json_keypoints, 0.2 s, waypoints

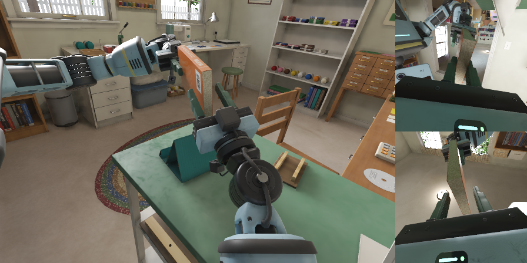R 512 -16 284, 22 88 41, -93 32 -18, 51. L 557 121 295, -32 -94 -9, 93 -33 18, 20. Base. Camera 245 -307 429, 56 64 -52, 78 -62 7
{"right": {"points": [485.6, -122.1, 234.4, 545.4, -27.6, 290.4, 479.5, -4.8, 277.6]}, "left": {"points": [595.5, 234.6, 305.4, 575.6, 114.8, 298.6, 538.7, 127.9, 291.6]}, "base": [0.0, 0.0, 0.000]}

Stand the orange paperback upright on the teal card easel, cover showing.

{"right": {"points": [484.9, -122.9, 233.2, 549.0, -30.0, 290.2, 474.9, -4.3, 275.9]}, "left": {"points": [595.3, 234.5, 305.5, 566.4, 117.8, 297.8, 547.5, 124.5, 294.2]}, "base": [-0.1, 0.1, 0.000]}
